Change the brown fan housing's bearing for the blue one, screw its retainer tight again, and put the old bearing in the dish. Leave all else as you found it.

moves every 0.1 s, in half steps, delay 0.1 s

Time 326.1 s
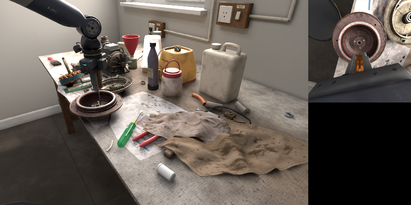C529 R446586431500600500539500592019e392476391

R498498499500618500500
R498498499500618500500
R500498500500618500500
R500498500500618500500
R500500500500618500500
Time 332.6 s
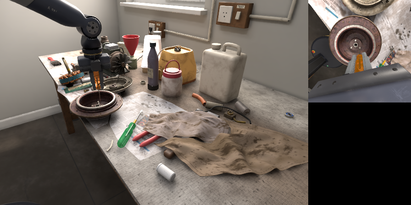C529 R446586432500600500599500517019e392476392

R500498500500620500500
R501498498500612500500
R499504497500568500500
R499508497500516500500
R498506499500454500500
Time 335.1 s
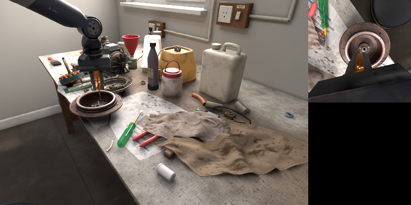C529 R447587431500600500405500468019e393476392

R498504499503380499500
R497504501501378498500
R497504501500380500500
R498504499500380500500
R498504499500388500500
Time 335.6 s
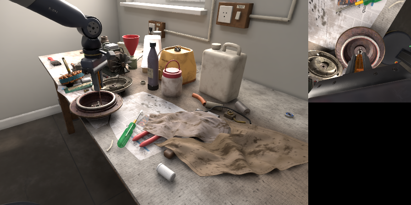C529 R447587432500600500498500400019e393476392

R498506499500428500500
hold
hold
hold
R498500499
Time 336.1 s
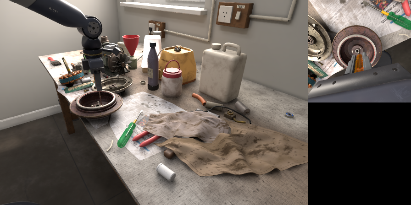C529 R447587432500600500539500408019e393476392

R498494499500506500500
R499494497500548500500
R501496498502592501500
R499498497502614501500
R500498496500618500500
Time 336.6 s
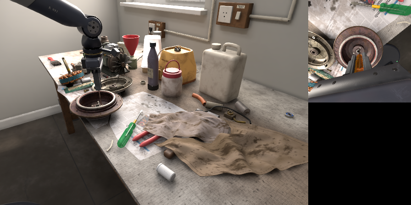C529 R447586432500600501494501400019e392476392

R500498496498618499500
R499498497500616500500
R499498497500618500500
R497498496500618500500
R497498496500618500500
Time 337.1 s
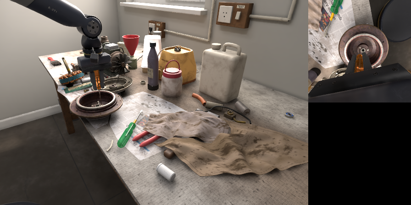C529 R447586431500600500407500462019e392476391

R499498497500618500500
R499498497502618501500
R498500499502618501500
R496498498500618500500
R496498498500618500500
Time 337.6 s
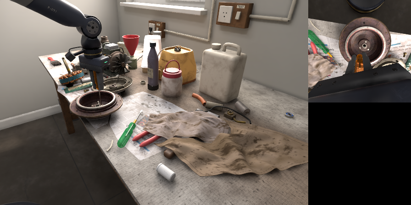C529 R446586431500600500426500567019e392476391

R498498499500620500500
R498498499502618501500
R498498499502618501500
R498498499500618500500
R498500499500618500500
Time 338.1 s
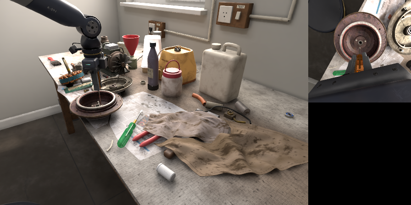C529 R446586431500600500528500596019e392475391

R500500500500618500500
R500498500500620500500
R500498500500618500500
R500498500500618500500
R498498499500618500500
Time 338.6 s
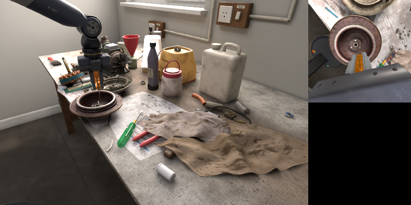C529 R446586432500600500596500527019e392476392

R498498499500618500500
R501500498501610498500
R501504498501568498500
R499508497500518500500
R499506497500454500500
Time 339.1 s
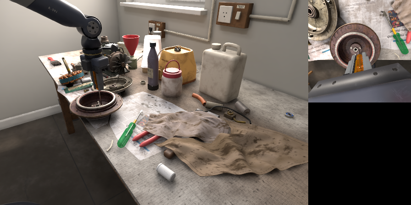C529 R447586432500600500578500437019e392476392

R496506498500406500500
R496506498500386500500
R497506496500380500500
R497506496500378500500
R497506496500378500500
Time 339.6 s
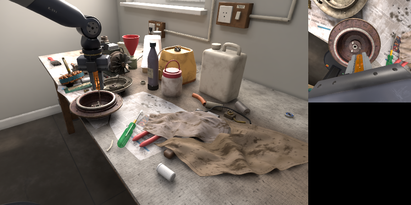C529 R446586432500600500600500510019e392476392

R499506497500378500500
R499506497500380500500
R500506496500380500500
R500506496500378500500
R501506498498378499500
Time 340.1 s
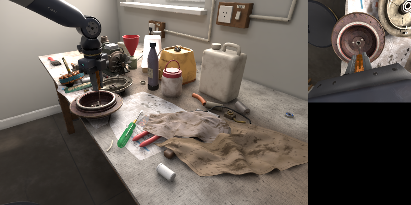C529 R446586431500600501524499597019e392476391

R501506498499380497500
R501506498501378498500
R501506498500378500500
R503506499500380500500
R503506499500378500500
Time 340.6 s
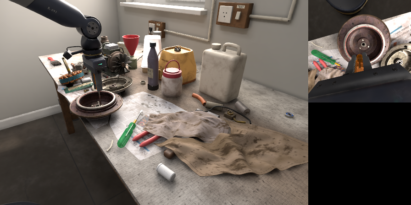C529 R446586431500600500430500572019e392476392

R500506500501380498500
R500506500501380498500
R500506500503380499500
R500506500502380501500
R499506502500380500500
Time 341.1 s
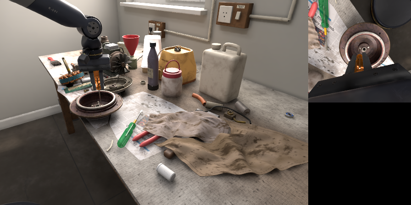C529 R447586431500600500409500458019e393476392

R499506502500380500500
R497506501502378501500
R498506499503380499500
R497506501503380499500
R497506501500388500500
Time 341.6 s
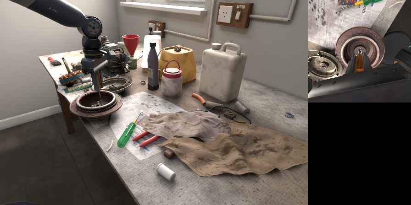C529 R447586432500600500498500400019e393476392

R497506501500428500500
hold
R498506499502494501500
hold
hold
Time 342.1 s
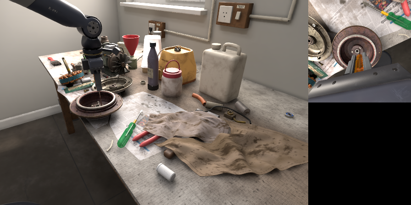C529 R447586432500600500540500408019e393476392

hold
R498500499
R498494499500506500500
R498494499500548500500
R499496497502594501500
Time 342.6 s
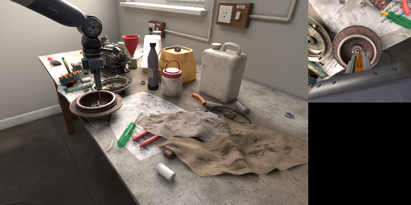C529 R447586432500600500525500403019e392476392

R500498496502614501500
R500498496500618500500
R499498497500616500500
R499498497500618500500
R499498497499618502500
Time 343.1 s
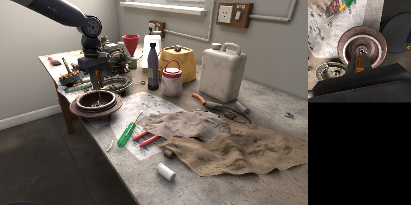C529 R447586432500600501433501426019e392476391

R499498497499618502500
R499498497500618500500
R497498496500618500500
R496498498500620500500
R496500498500618500500
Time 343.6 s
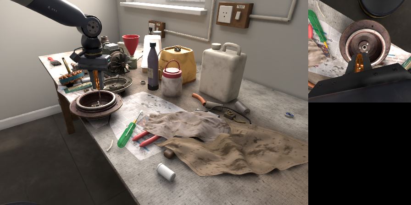C529 R446586431500600500404500528019e392476391

R498500499500618500500
R498498499500620500500
R498498499500620500500
R498498499502616501500
R498498499502618501500
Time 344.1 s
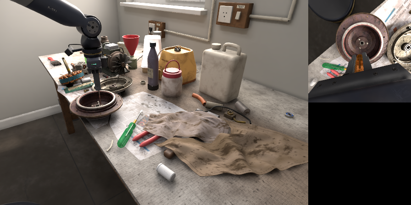C529 R446586431500600500484500599019e392476392

R498498499500618500500
R498498499500618500500
R498498499500616500500
R500498500500618500500
R500498500500618500500
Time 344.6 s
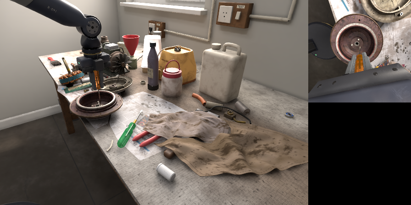C529 R446586432500600500582500558019e392476391

R500498500500618500500
R500498500500618500500
R501498498500618500500
R499500497500610500500
R499504497500570500500
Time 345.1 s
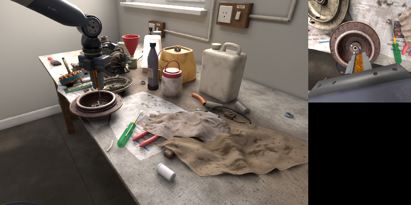C529 R446586432500600500583500444019e392476392

R498510499500516500500
R498506499500454500500
R498506499500404500500
R499506497501384498500
R499506497501380498500
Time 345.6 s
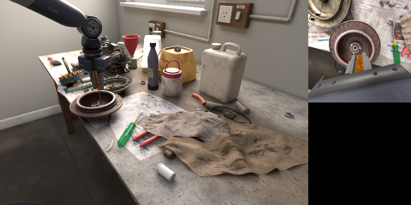C529 R446586432500600500597500477019e393476392

R499506497500380500500
R498506499500380500500
R499506497501380498500
R499506497503380499500
R501506498502380501500
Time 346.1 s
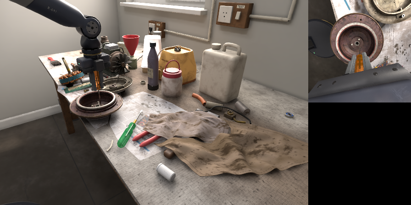C529 R446586431500600500554500584019e392476392

R500506500500378500500
R498506499500378500500
R499506497500380500500
R499506497502380501500
R501506498502380501500
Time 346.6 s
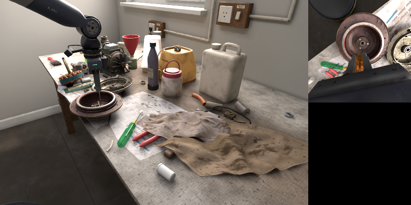C529 R446586431500600500448500585019e392476391

R500506500500378500500
R498506499500378500500
R498506499500380500500
R498506499500380500500
R498506499500380500500
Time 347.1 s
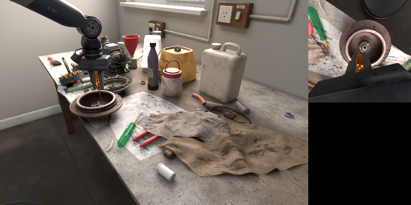C529 R447586431501600500401501490019e392476392

R498506499500380500500
R498506499499380502500
R498506499499378502500
R498506499500378500500
R498506499500380500500
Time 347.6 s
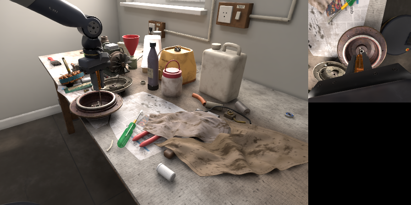C529 R447586432500600500466500406019e393476392

R498506499500380500500
R496506498500386500500
R496506498501428498500
hold
R498506499500494500500
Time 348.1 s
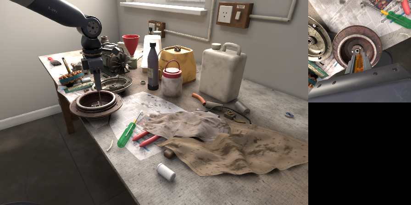C529 R446586432500600501539500408019e392476392

hold
hold
R499500497
R499494497500506500500
R499494497500548500500
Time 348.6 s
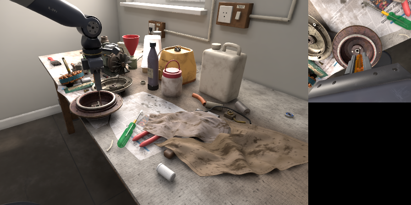C529 R446586432500600500538500408019e392476392

R501496498500594500500
R501498498500614500500
R499498497500618500500
R499498497500618500500
R500498496502616501500
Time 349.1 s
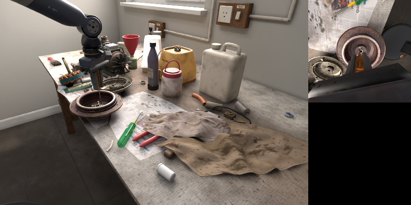C529 R447586432500600500451500413019e392476392

R500498496502618501500
R499498497500618500500
R498498499500618500500
R496500498500616500500
R497498496499618502500
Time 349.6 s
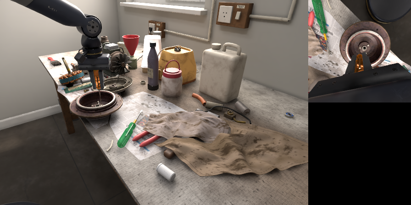C529 R446586431500600500401500517019e392476391

R497498496500618500500
R498498499500618500500
R498498499502618501500
R498498499502618501500
R498498499500618500500
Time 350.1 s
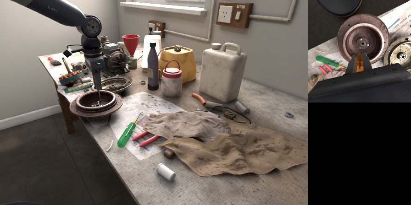C529 R446586431500600500462500593019e392475391

R497498501500618500500
R498498499500618500500
R498498499500618500500
R498498499500618500500
R500498500500618500500
